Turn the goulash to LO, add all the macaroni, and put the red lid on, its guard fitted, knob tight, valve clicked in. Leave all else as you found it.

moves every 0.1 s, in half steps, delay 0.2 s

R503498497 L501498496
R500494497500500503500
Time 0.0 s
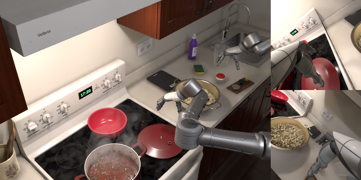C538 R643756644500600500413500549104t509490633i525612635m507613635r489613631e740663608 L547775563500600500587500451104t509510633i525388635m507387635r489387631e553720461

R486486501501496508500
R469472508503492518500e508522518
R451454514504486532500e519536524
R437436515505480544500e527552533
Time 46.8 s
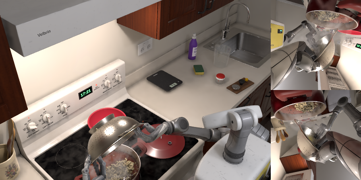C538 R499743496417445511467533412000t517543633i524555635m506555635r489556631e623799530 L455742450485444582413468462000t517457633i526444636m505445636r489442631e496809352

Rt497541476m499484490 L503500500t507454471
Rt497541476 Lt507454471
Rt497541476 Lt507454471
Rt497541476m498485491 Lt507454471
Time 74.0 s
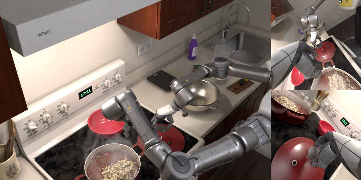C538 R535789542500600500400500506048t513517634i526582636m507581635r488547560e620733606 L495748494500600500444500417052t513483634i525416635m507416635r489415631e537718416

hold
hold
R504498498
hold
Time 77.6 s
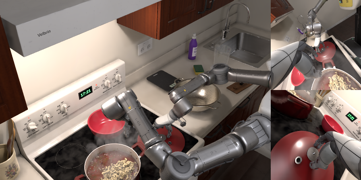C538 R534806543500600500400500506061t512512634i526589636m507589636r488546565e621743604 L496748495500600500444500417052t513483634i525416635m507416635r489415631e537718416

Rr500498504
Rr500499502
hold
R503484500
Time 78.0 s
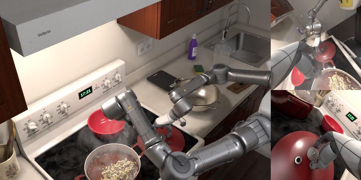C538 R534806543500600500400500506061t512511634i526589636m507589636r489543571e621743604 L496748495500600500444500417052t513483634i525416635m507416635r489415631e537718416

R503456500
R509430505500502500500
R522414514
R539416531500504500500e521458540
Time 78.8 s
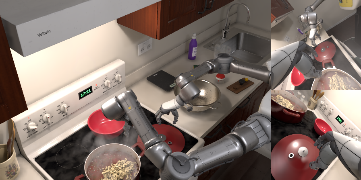C538 R548782555499600500401499513062t512511634i526589636m507589636r489543571e629730617 L496748495500600500444500417052t513483634i525416635m507416635r489415631e537718416

R581468565500512497500
R582474568500514497500
R582480570500514497500e575488554
R583484572500514497500e580496551
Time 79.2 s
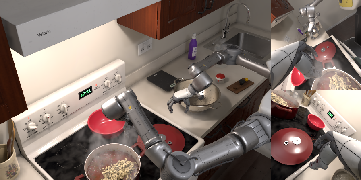C538 R565776569499600500403499522062t512511634i526589636m507589636r489543571e644725631 L496748495500600500444500417052t513483634i525416635m507416635r489415631e537718416

R582488573501514498500
R582494573501516498500
R582498573500516497500
R582500573500516497500
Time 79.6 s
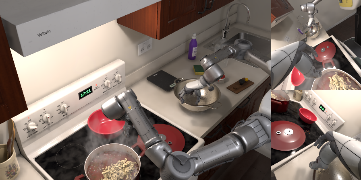C538 R582774585499600500406499533062t512511634i526589636m507589636r489543571e663723641 L496748495500600500444500417052t513483634i525416635m507416635r489415631e537718416

R582500573500516497500
R582500573501516498500
R582500573501516498500
R582500573500518500500
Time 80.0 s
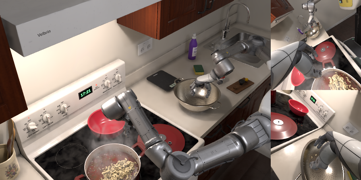C538 R600774601499600500410500544062t512511634i526589636m507589636r489543571e686720647 L496748495500600500444500417052t513483634i525416635m507416635r489415631e537718416

R582500573498518499500
R582500573500516497500
R579500573501516498500
R581498572500516500500
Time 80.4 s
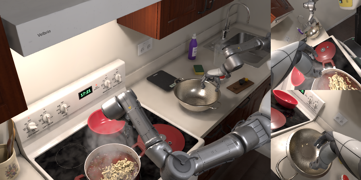C538 R615774615500600500416500554062t512511634i526589636m507589636r489543571e711717647 L496748495500600500444500417052t513483634i525416635m507416635r489415631e537718416

R581498572500516500500
R581500572500516500500
R581504572500516500500
R581510572501514498500
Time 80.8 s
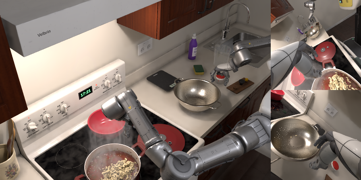C538 R634774633499600499424500565062t512511634i526589636m507589636r489543571e735710640 L496748495500600500444500417052t513483634i525416635m507416635r489415631e537718416

R581514572501514498500
R578520569500514500500
R578524569500512500500
R577530566500512500500
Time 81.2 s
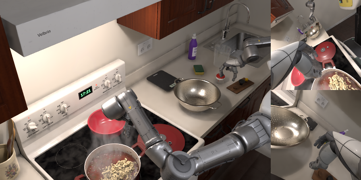C538 R651778648500600499431500572062t512511634i526589636m507589636r489543571e752703630 L496748495500600500444500417052t513483634i525416635m507416635r489415631e537718416

R576536565500510500500
R574540564500510500500
R574544564503510500500
R571544561503508500500
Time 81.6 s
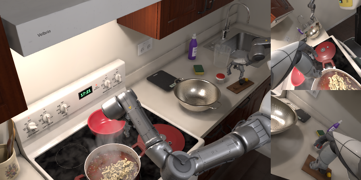C538 R668786663500600499437501578062t512511634i526589636m507589636r489543571e759698623 L496748495500600500444500417052t513483634i525416635m507416635r489415631e537719416

R567540557500506500500
R559534548500506500500
R545526536500506500500
R527516523
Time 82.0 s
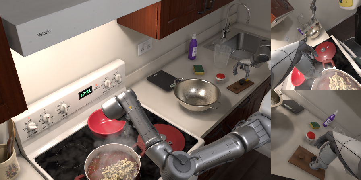C538 R680794674500600499440501580062t512511634i526589636m507589636r489543571e762698621 L496748495500600500444500417052t513483634i525416635m507416635r489415631e537719416

R513506509503502500500
hold
hold
hold
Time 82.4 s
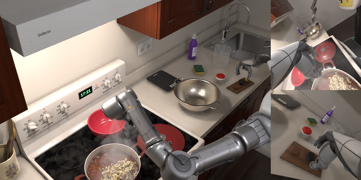C538 R684796677500600500442500581062t512511634i526589636m507589636r489543571e762698621 L496748495500600500444500417052t513483634i525416635m507416635r489415631e537718416

hold
hold
hold
R498498496
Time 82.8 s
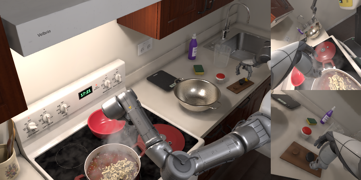C538 R684796677500600500442500581062t512511634i526589636m507589636r489543571e762698621 L496748495500600500444500417052t513483634i525416635m507416635r489415631e537718416

hold
R500500497
hold
hold
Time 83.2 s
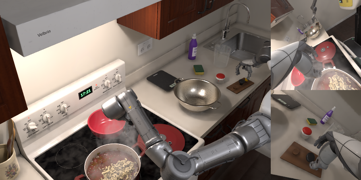C538 R683796677500600500442500581062t512511634i526589636m507589636r489543571e762698621 L496748495500600500444500417052t513483634i525416635m507416635r489415631e537718416

hold
R503512503
R505526507
R506532508
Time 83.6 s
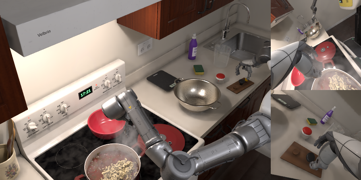C538 R683799677500600500442500581062t512511634i526589636m507589636r489543571e761699621 L496748495500600500444500417052t513483634i525416635m507416635r489415631e537718416

R506532505
R504532501
R503526500500500500500
R501514498
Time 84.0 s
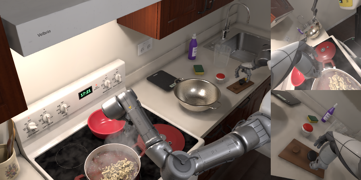C538 R684805678500600500442500581062t512511634i526589636m507589636r489543571e760703624 L496748495500600500444500417052t513483634i525416635m507416635r489415631e537719416

R501504498
hold
hold
Rt500501500i500499500m500498500
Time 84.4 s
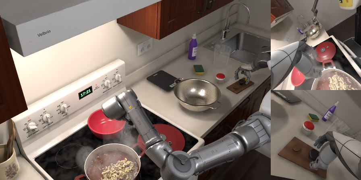C538 R684807678500600500442500581062t512511634i526589636m507589636r489543571e760704625 L496748495500600500444500417052t513483634i525416635m507416635r489415631e537718416

Rt501504500i500495500m500495500
Rt501505500m500495500
Ri500495500m500494500
Rt501504500i500495500m500494500
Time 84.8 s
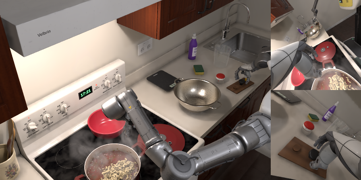C538 R684807678500600500442500581054t513515634i526586636m507585636r489543571e760704625 L496748495500600500444500417052t513483634i525416635m507416635r489415631e537718416

Rt501504500i500494500m500494500
Rt501504500i500494500m500494500
Rt501504500i500494500m500494500
Rt501504500i500494500m500494500
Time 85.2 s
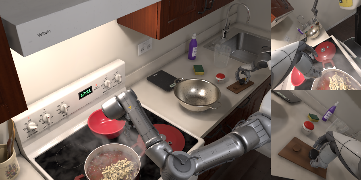C538 R684807678500600500442500581043t513519634i526579636m507578636r489543571e760704625 L496748495500600500444500417052t513483634i525416635m507416635r489415631e537718416

Rt501505500i500494500m500494500
Rt501505500i500494500m500494500
Rt500500499i500493500m500500499
Rt501509499i499496499m500496498
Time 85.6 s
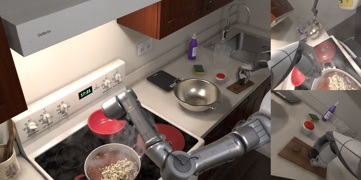C538 R684807678500600500442500581034t514522635i526572636m507572636r489543571e760704625 L496748495500600500444500417052t513483634i525416635m507416635r489415631e537718416

Rt502518496i498494497m500492496r500500497
Rt502519496
Rt501517497i499493498r500500497
Rt501516497i499492498r500500497
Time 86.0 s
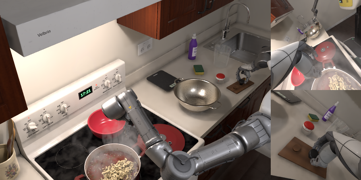C538 R684807678500600500442500581032t514523634i526572635m507571635r489544569e760704625 L496748495500600500444500417052t513483634i525416635m507416635r489415631e537718416

Rt501515497r500500497
Rt501516497r500500497
R501494498t501516497m499493498r500501497
R501470498t501516497r500501497
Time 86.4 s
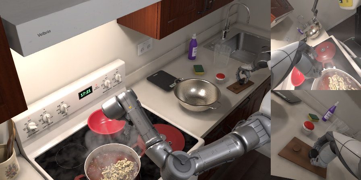C538 R684807678500600500442500581032t514523634i526572635m507571635r489544565e760704625 L496748495500600500444500417052t513483634i525416635m507416635r489415631e537718416

R500442497t501516497r500501497
R489420488t501516497r500501498
R477410478500496500500t501516497
R459422459500494500500t501517496m500492497r500502499
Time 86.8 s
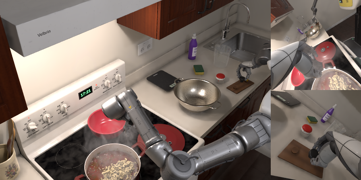C538 R683794677500600500442500581032t514523634i526572635m506571635r489545561e762699621 L496748495500600500444500417052t513483634i525416635m507416635r489415631e537718416

R439440442499492502500t501519496i499490498m500491497
R428452436499490502500t501521495i498489497m500490496
R427456435498490499500t501522494m500489496
R427458435498490499500t501522494
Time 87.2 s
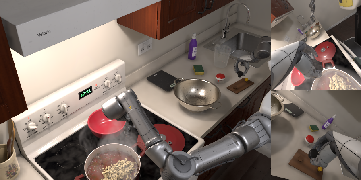C538 R669781665500600500436500577031t514524634i526571636m506571635r489547560e762696620 L496748495500600500444500417052t513483634i525416635m507416635r489415631e537719416

R427458432500490500500t501522495
R425462430500490500500t501522495e462520538
R425468430499488502500t501522495
R424472429499486502500t501522495i499489497
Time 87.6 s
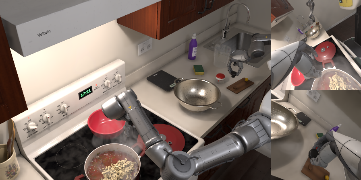C538 R652772650500600500431500572031t514524634i526571636m507571635r489547560e756700626 L496748495500600500444500417052t513483634i525416635m507416635r489415631e537719416

R425478428500486500500t501522494
R424482426500486500500t501522494
R424486426499486502500t501522494
R424492426499484502500t501522495
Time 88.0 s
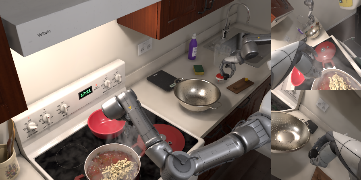C538 R637769637500600500424500565031t514524634i526571636m507571635r489547560e742706636 L496748495500600500444500417052t513483634i525416635m507416635r489415631e537719416

R425496425500484500500t501522495
R425498422500484500500t501522495
R425498425499484502500t501522494
R425500425499484502500t501522494e385518517
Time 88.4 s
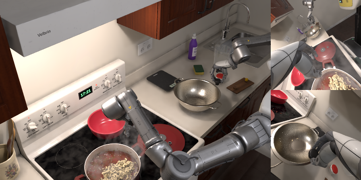C538 R618767618500600500416500555031t514524634i526571636m507571635r489547560e719713646 L496748495500600500444500417052t513483634i525416635m507416635r489415631e537718416

R425500425500484500500t500522494
R425498425500484500500t500522495
R425496425499484502500t500522495
R426498426500484503500t500522495
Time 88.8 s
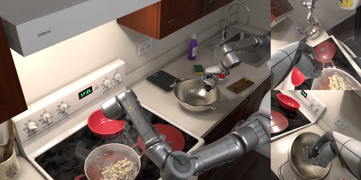C538 R603768604501600500411501546031t514524634i526571636m507571635r489547560e693717648 L496748495500600500444500417052t513483634i525416635m507416635r489415631e537719416

R426500426500484503500t500522494
R426498426499484502500t500522494
R426498426499484502500t500522494
R425502428500486503500t500522495
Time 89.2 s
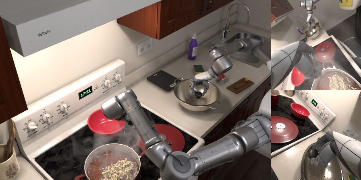C538 R583768586501600499406501533031t514524634i526571636m507571635r489547560e669719643 L495748495500600500444500417052t513483634i525416635m507416635r489415631e537718416

R425506428500486503500t500522495
R427512429499486502500t500522495
R425516430499486502500t500522495
R424520432500488503500t500522494
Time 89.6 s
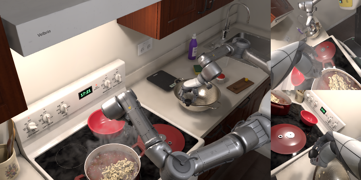C538 R568769571501600500403501524031t514524634i526571636m507571635r489547560e648720634 L495748495500600500444500417052t513483634i525416635m507416635r489415631e537718416

R425524433500488503500t500522494
R427530435500488503500t500522495m500490497e431530436
R427534437499490502500t500522495e437536435
R430534443497492503500t500522494
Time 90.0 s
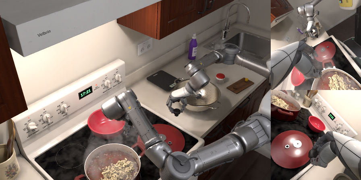C538 R551775556501600500401501515031t514524634i526571636m507571635r489547560e631724620 L495748495500600500444500417052t513483634i525416635m507416635r489415631e537718416

R436532448499492504500t500522494m499490496
R450524457500494503500t500522494
R465518470500496503500t500522495
R483508486t500522494
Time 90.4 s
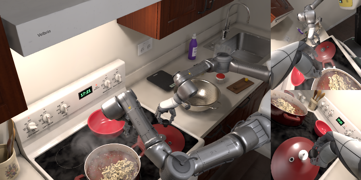C538 R536782544501600500400501509031t514524634i526571636m507571635r489547560e621729607 L495748495500600500444500417052t513483634i525416635m507416635r489415631e537718416

Rt500522494
Rt500522494
Rt500522494
Rt500522494
